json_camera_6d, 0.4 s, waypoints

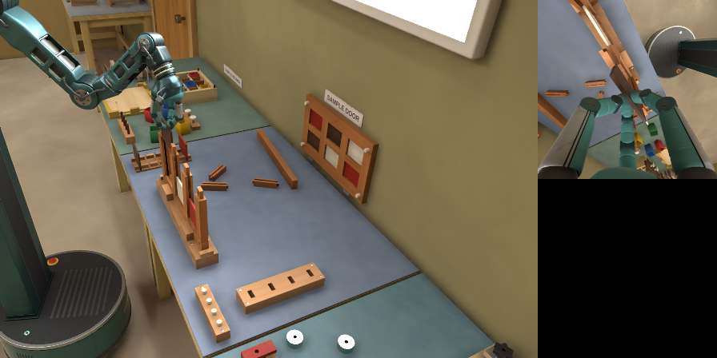R -309 -166 1352, -13 82 55, -82 -40 40, 0, tips 0 -6 150, 11 7 153, -6 3 151. Base. Camera 939, 4 -82 -57
{"arm": {"position": [-0.309, -0.166, 1.352], "rotation": [-0.552, 0.404, -0.729, -0.824, -0.397, 0.404], "gripper": 0.000, "thumb": [0.000, -0.006, 0.150], "index": [0.011, 0.007, 0.153], "middle": [-0.006, 0.003, 0.151]}, "base": [0.000, 0.000, 0.000]}

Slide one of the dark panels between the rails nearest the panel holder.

{"arm": {"position": [-0.313, -0.089, 1.404], "rotation": [-0.560, 0.407, -0.722, -0.820, -0.399, 0.411], "gripper": 0.030, "thumb": [0.000, 0.016, 0.135], "index": [-0.024, -0.014, 0.124], "middle": [0.024, -0.014, 0.124]}, "base": [0.000, 0.000, 0.000]}
